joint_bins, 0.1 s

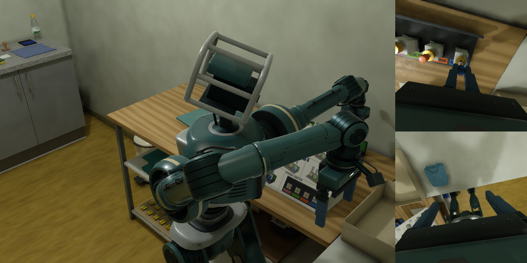R joints 134 18 -102 84 -49 97 -116, 413 -49 446, 0 0 -100, 0 -100 0, 110. L joints -48 113 -84 52 -133 -67 -20, 51 795 154, 0 1 -100, 100 -1 0, 17. Torso joints 440. Base. Camera 730 -750 1073, -64 58 -50, 69 72 -4

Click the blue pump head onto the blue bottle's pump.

128 128 128 128 128 128 128 255 127 128 129 128 128 128 128 0 128 128 128 128
